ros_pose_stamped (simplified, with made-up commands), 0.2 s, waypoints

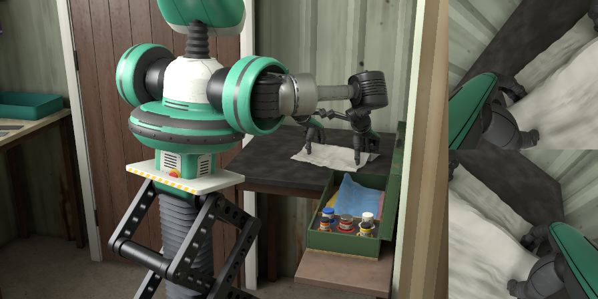R 653 -191 796, -2 0 -100, 99 12 -2, 49, tips 15 14 125, 24 78 125, 7 80 125, -10 41 66, -21 39 60. L 644 -5 796, -2 0 -100, -100 3 2, 50, tips 15 -15 124, 23 -79 126, 6 -80 125, -10 -40 66, -21 -39 59. Base. Camera -980 -988 1487, 71 62 -34, 65 -76 -3
right_pose: {position: {x: 0.6526, y: -0.1913, z: 0.7962}, orientation: {x: -0.663, y: -0.749, z: 0.006, w: 0.008}}
right_gripper: {position: 0.0493}
right_thumb: {thumb_x: 0.0151, thumb_y: 0.0144, thumb_z: 0.1245}
right_index: {index_x: 0.0237, index_y: 0.0776, index_z: 0.1253}
right_middle: {middle_x: 0.0067, middle_y: 0.0800, middle_z: 0.1254}
right_ring: {ring_x: -0.0097, ring_y: 0.0405, ring_z: 0.0663}
right_little: {little_x: -0.0215, little_y: 0.0390, little_z: 0.0599}
left_pose: {position: {x: 0.6444, y: -0.0054, z: 0.7959}, orientation: {x: 0.696, y: -0.718, z: -0.005, w: 0.006}}
left_gripper: {position: 0.0498}
left_thumb: {thumb_x: 0.0154, thumb_y: -0.0150, thumb_z: 0.1245}
left_index: {index_x: 0.0233, index_y: -0.0792, index_z: 0.1256}
left_middle: {middle_x: 0.0063, middle_y: -0.0804, middle_z: 0.1254}
left_ring: {ring_x: -0.0099, ring_y: -0.0400, ring_z: 0.0658}
left_little: {little_x: -0.0214, little_y: -0.0387, little_z: 0.0594}
base: {forward: 0.0000, left: 0.0000, turn_left: 0.000}

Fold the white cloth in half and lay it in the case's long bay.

right_pose: {position: {x: 0.6506, y: -0.1913, z: 0.7957}, orientation: {x: -0.663, y: -0.748, z: 0.006, w: 0.009}}
right_gripper: {position: 0.0412}
right_thumb: {thumb_x: 0.0151, thumb_y: 0.0184, thumb_z: 0.1245}
right_index: {index_x: 0.0237, index_y: 0.0726, index_z: 0.1253}
right_middle: {middle_x: 0.0067, middle_y: 0.0750, middle_z: 0.1254}
right_ring: {ring_x: -0.0098, ring_y: 0.0403, ring_z: 0.0658}
right_little: {little_x: -0.0213, little_y: 0.0393, little_z: 0.0602}
left_pose: {position: {x: 0.6427, y: -0.0054, z: 0.7953}, orientation: {x: 0.697, y: -0.717, z: -0.007, w: 0.008}}
left_gripper: {position: 0.0415}
left_thumb: {thumb_x: 0.0154, thumb_y: -0.0190, thumb_z: 0.1245}
left_index: {index_x: 0.0233, index_y: -0.0742, index_z: 0.1256}
left_middle: {middle_x: 0.0063, middle_y: -0.0754, middle_z: 0.1253}
left_ring: {ring_x: -0.0100, ring_y: -0.0400, ring_z: 0.0659}
left_little: {little_x: -0.0206, little_y: -0.0389, little_z: 0.0585}
base: {forward: -0.0001, left: 0.0000, turn_left: 0.000}
